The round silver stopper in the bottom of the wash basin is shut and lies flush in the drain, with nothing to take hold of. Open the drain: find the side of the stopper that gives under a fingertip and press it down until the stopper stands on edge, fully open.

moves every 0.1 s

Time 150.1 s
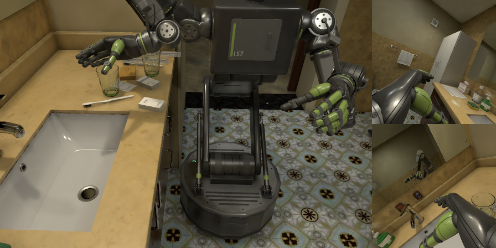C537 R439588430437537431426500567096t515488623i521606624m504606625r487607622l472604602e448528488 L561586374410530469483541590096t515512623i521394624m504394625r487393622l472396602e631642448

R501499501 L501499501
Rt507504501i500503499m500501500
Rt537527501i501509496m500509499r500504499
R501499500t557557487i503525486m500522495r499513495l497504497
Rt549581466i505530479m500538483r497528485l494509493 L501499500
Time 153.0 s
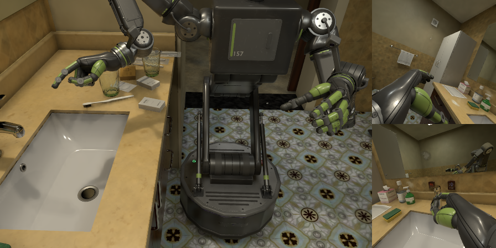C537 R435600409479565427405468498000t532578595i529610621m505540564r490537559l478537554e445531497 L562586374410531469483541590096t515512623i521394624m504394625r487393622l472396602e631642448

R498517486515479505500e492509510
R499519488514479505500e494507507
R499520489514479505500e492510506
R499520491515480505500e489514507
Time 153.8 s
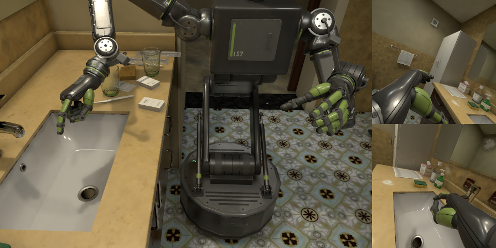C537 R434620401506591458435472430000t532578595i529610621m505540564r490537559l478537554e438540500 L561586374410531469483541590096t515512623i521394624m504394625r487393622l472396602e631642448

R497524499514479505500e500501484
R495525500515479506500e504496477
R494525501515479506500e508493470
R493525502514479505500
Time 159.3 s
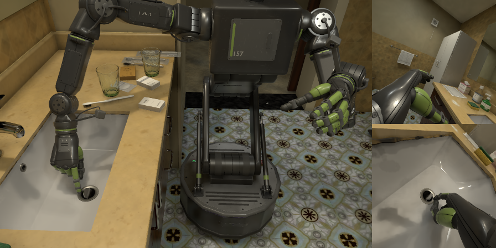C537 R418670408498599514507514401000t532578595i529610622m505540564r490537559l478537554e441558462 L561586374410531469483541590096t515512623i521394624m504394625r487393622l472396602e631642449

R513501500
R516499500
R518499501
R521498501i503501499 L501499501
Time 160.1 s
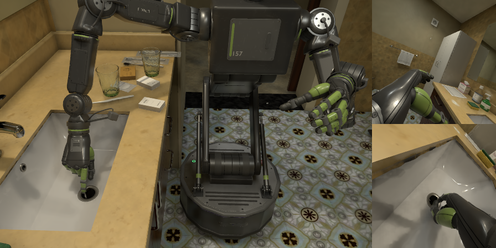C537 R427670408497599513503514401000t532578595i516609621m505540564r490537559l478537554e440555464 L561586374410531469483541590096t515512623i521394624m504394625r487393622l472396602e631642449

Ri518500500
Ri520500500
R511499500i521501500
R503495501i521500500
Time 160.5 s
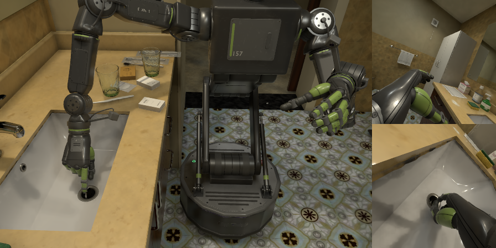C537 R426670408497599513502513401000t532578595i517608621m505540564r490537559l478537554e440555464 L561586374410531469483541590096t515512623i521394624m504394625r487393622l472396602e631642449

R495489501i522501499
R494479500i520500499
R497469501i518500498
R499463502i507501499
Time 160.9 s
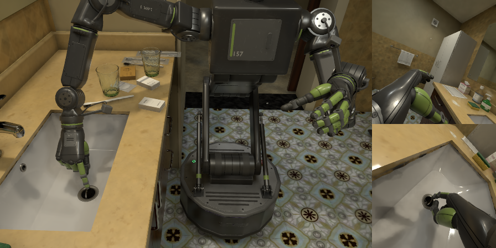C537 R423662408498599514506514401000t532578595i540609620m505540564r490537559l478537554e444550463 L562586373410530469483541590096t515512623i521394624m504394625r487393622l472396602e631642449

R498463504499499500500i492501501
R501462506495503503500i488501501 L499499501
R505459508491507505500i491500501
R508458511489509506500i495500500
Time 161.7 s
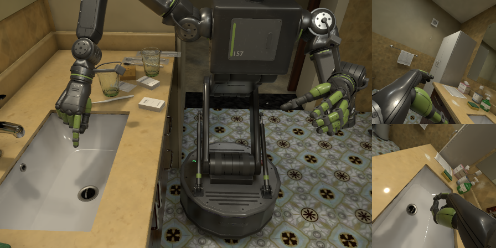C537 R427630414486599492489490401000t532578595i529610621m505540564r490537559l478537554e444532496 L562586374410530469483541590096t515512623i521394624m504394625r487393622l472396602e631642449

R504482506495504503500
R502490504498502501500
hold
hold
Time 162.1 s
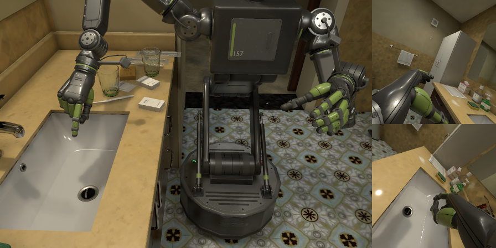C537 R428625415483598488485485402000t532578595i529610621m505540564r490537559l478537554e444532502 L562586374410531469483541590096t515512623i521394624m504394625r487393622l472396602e631642449

R501499500
hold
Rt500494507i499500500m500499504r500500501
Rt497473523i496498502m500500524r500496510l501498504
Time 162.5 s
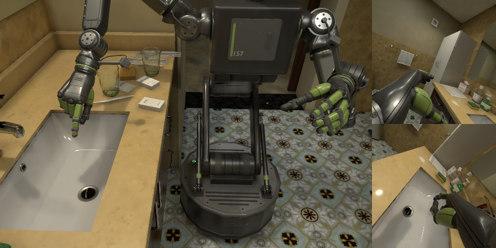C537 R428625415484598488485486402000t532577596i529610621m505540565r490537559l478537554e444531502 L562586374410531469483541590096t515512623i521394624m504394625r487393622l472396602e631642449

Rt490439531i494497503m499526553r499510545l501498527
Rt487425521i494496503m499559554r497547561l498521550
Rt486440505m499557532r498565547l493560544
Rt491465496m500535508r498558516l494566519
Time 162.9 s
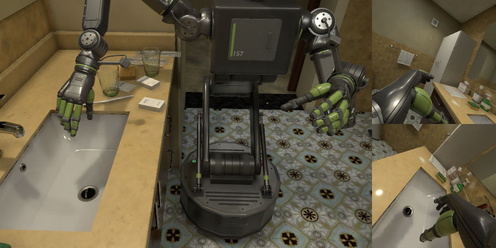C537 R428625415484598488485486402087t518497626i521604625m504594626r488587624l474576610e444531502 L562586374410531469483541590096t515512623i521394624m504394625r487393622l472396602e631642449

Rm500518500l498540498
Rr500512498l499516494
Rl500507497
hold
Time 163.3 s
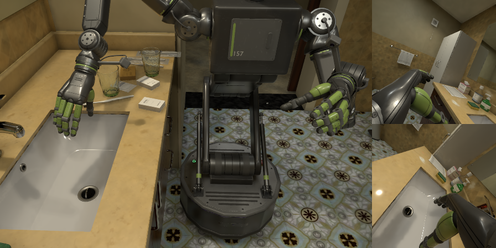C537 R428625415484598488485486402096t515488623i521604625m504606626r487606622l472603603e444531502 L562586374410531469483541590096t515512623i521394624m504394625r487393622l472396602e631642449

hold
hold
hold
hold
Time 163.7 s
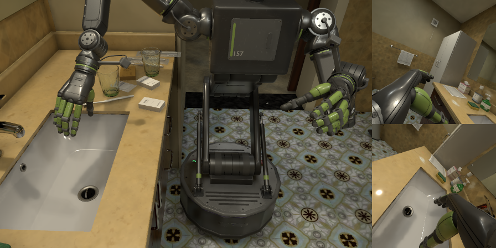C537 R428625415484598488485486402096t515487623i521604625m504606626r488606622l473603603e444531502 L562586374410531469483541590096t515512623i521394624m504394625r487393622l472396602e631642449

hold
hold
hold
hold
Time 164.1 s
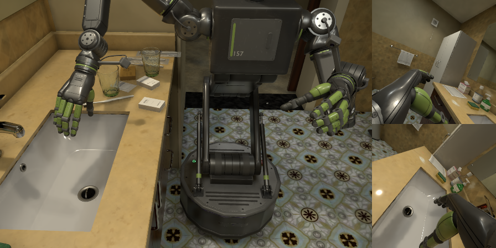C537 R428625415484598488485486402096t515487623i521604625m504606626r488606622l473603603e444531502 L562586374410531469483541590096t515512623i521394624m504394625r487393622l472396602e631642449

done
